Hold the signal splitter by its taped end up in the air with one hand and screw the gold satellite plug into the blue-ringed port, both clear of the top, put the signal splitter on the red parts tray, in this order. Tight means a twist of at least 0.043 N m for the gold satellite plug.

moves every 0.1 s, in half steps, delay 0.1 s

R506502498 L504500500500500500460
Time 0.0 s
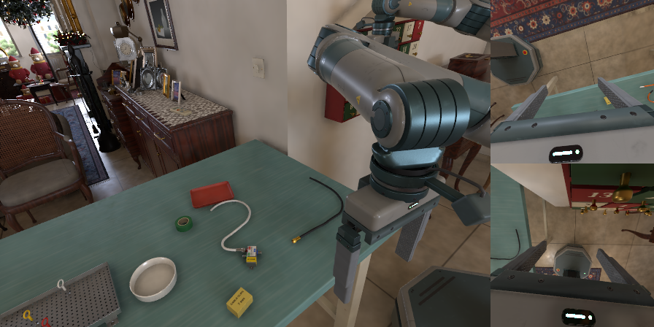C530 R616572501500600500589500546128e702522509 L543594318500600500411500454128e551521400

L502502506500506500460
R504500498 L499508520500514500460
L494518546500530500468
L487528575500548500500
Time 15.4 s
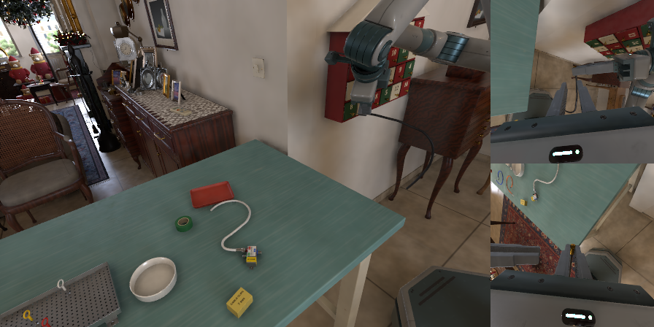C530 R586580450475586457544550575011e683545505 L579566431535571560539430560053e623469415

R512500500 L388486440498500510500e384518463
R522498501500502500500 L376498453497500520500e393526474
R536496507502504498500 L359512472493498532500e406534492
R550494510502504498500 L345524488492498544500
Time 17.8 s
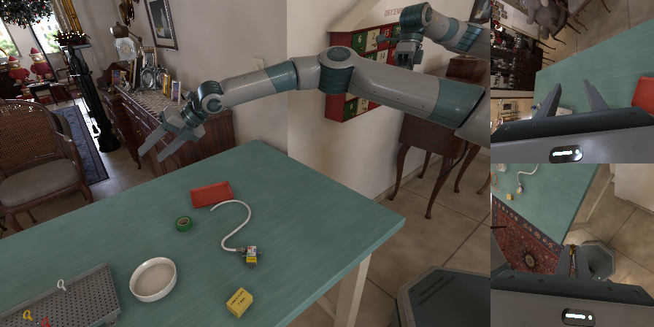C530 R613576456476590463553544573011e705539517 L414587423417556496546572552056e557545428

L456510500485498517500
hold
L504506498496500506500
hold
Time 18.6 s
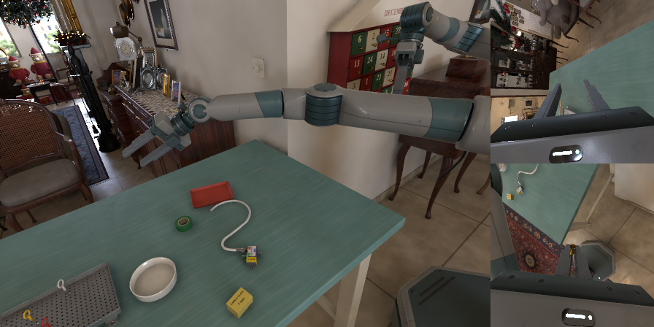C530 R614576456476590463553544573011e705539518 L404589424413548490538580546056e551556421

hold
R502500498 L518492491
hold
hold
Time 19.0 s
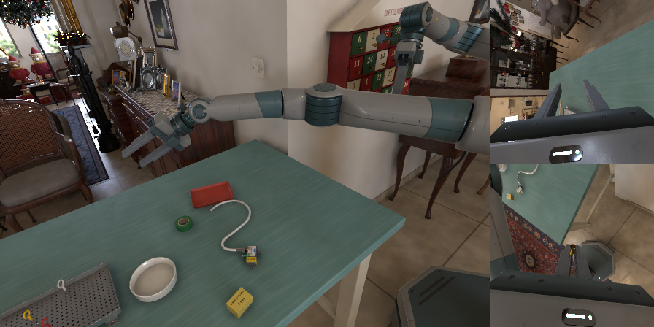C530 R613576456476590463553544573011e705539517 L404589423413548490538580546056e552556421

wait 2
L516494491500500502500
L513492481496500502500
L511486462488498504500
L507478436478496505500
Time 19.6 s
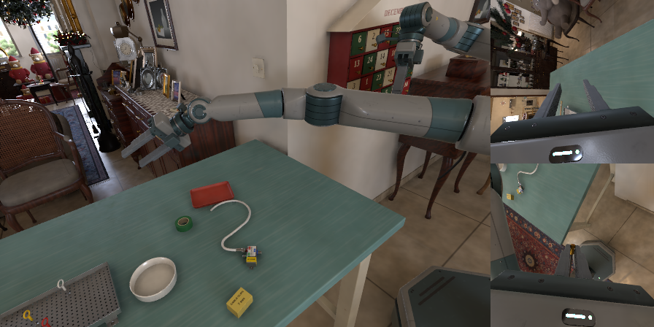C530 R613576456476590463553544573011e705539517 L404588421412547488538582544056e551556421

L504470410468494505500
L502460388460492506500
L501448368450490508500
L502432350440486508500
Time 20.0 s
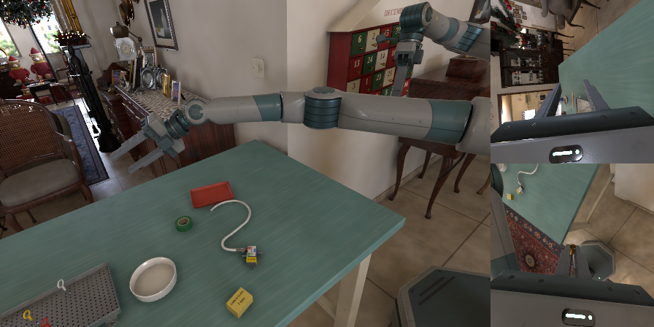C530 R613576456476590463553544573011e705539517 L401583404412540474533591526056e549558417

L506414336432484509500
L511396327424480509500e461530413
L517378325416478509500e462526409
L527358329408476508500
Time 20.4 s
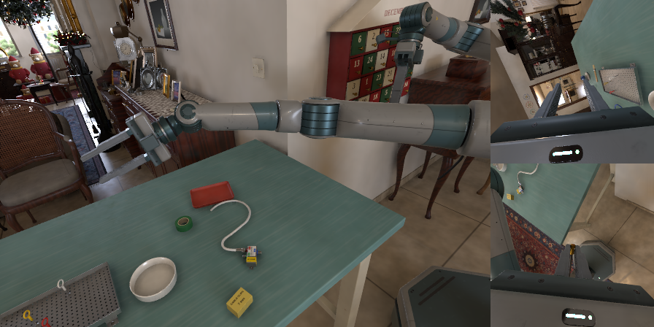C530 R613576456476590463553544573011e705539517 L400567376415519451528595488056e545561409

R504502498 L536340340402474506500
L546324356398470506500
L555314378392468506500
L562308407388464506500
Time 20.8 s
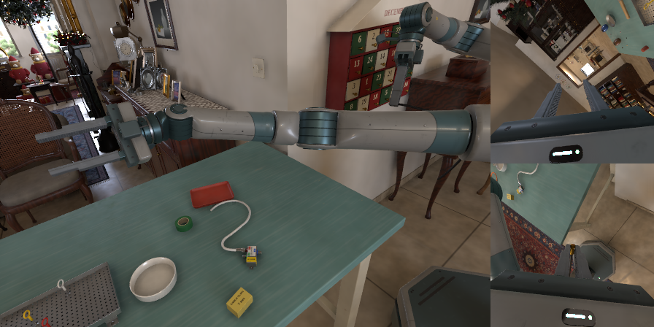C530 R613576456476590463553544573011e705539517 L404539350424482437532574441056e541566398

L566306439384464505500e474508389
L567314475382462505500e480500393
L566330507380460503500e482494393
L562352542378460503500e486494396
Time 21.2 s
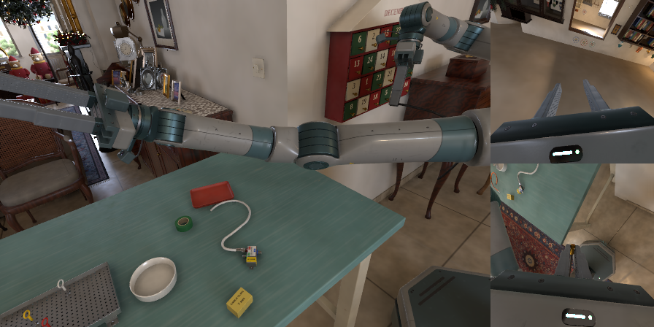C530 R613577456476590463553544573011e705540518 L412507343438440449548522415056e538570384

L553378566380460503500
L545410586380462503500
L536444599382464503500
L526480603386464500500
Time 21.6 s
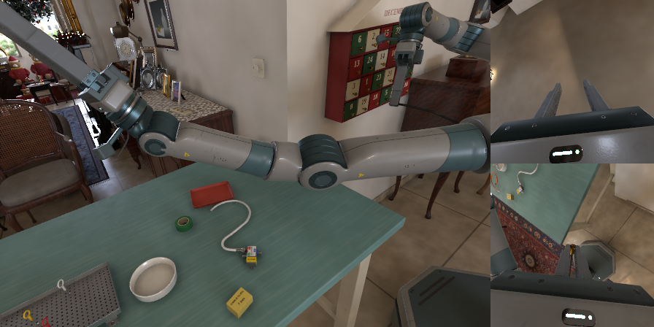C530 R613576456476590463553544573011e705540518 L418489356447416488567467434056e537572368

L516512601390466500500
L510540596396468500500e502476444
L503560584400472498500
L499578572408476498500
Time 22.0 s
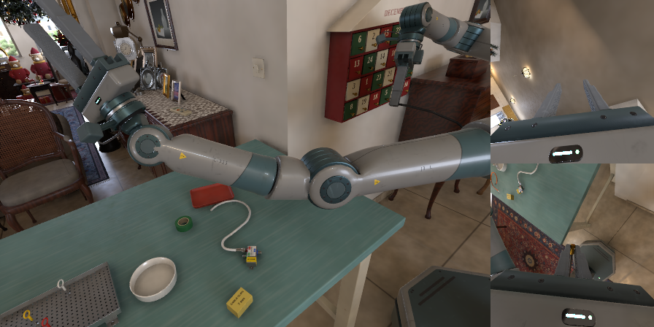C530 R613576456476590463553544573011e705540518 L417493374445422530577439480056e538571355

L496588556414478497500
L497594538422480497500
L499594524430482497500
L500588512440484496500
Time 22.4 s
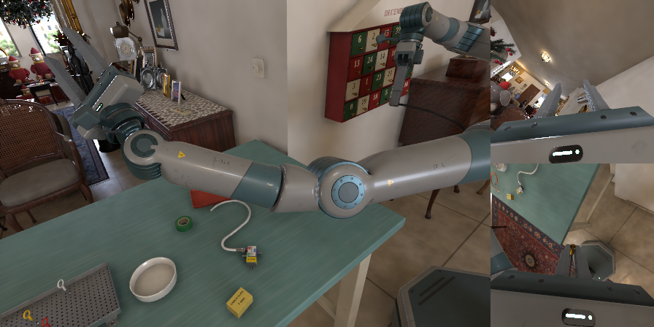C530 R613576456476590463553544573011e705540518 L413508382439444556576438521056e539569345

L504580504450488496500
L506566500460490496500
L510552498470492497500
L514534497482496499500
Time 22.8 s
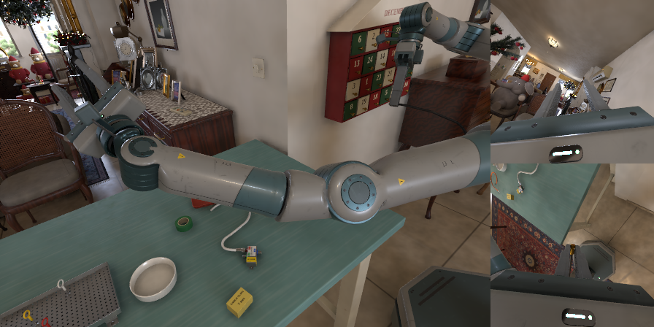C530 R613576456476590463553544573011e705540517 L411520383434461564573445541056e540567340

hold
hold
L520504497498498500500
hold
